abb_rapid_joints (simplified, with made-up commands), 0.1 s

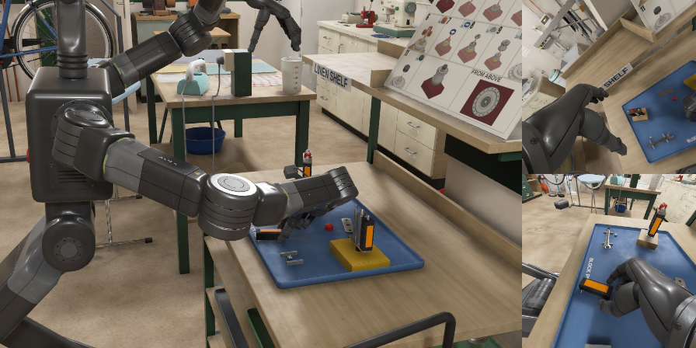R joints 76 43 -82 74 125 -77 -44, 459 -168 20, -49 12 -86, 25 97 0, 21, tips 15 22 125, 15 72 125, 7 43 74, -10 40 66, -21 39 60. L joints 116 14 -59 80 69 -113 57, 498 47 425, 0 0 -100, -100 0 0, 96, tips 15 12 123, 21 -106 124, 4 -106 125, -13 -107 122, -28 -104 102. Torso joints 263. Base. Camera 82 -1329 638, 25 90 -36, 96 -27 1
T_ROB_R: MoveAbsJ [75.9,42.9,-81.9,73.8,125.4,-76.5,-43.7], v10, fine, tool0;
T_ROB_R: g_MoveTo 21.1;
T_ROB_R: Set_thumb [15.1,21.5,124.7];
T_ROB_R: Set_index [15.4,72.2,124.9];
T_ROB_R: Set_middle [6.5,43.1,74.0];
T_ROB_R: Set_ring [-10.0,40.3,66.1];
T_ROB_R: Set_little [-21.4,38.9,59.9];
T_ROB_L: MoveAbsJ [115.7,14.5,-58.9,79.7,69.2,-113.1,56.9], v10, fine, tool0;
T_ROB_L: g_MoveTo 96.0;
T_ROB_L: Set_thumb [15.1,12.0,123.1];
T_ROB_L: Set_index [21.1,-105.7,124.2];
T_ROB_L: Set_middle [4.0,-106.2,125.3];
T_ROB_L: Set_ring [-12.5,-106.9,121.5];
T_ROB_L: Set_little [-28.1,-104.4,102.2];
Set_torso [263.2];
Set_base [0.0,0.0,0.0];

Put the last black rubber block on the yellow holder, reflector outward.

T_ROB_R: MoveAbsJ [75.8,43.0,-81.9,74.0,125.4,-76.4,-43.7], v20, fine, tool0;
T_ROB_R: g_MoveTo 18.1;
T_ROB_R: Set_thumb [15.0,26.4,124.6];
T_ROB_R: Set_index [15.4,69.2,125.9];
T_ROB_R: Set_middle [6.5,43.1,74.1];
T_ROB_R: Set_ring [-10.1,40.4,66.1];
T_ROB_R: Set_little [-21.2,38.9,60.0];
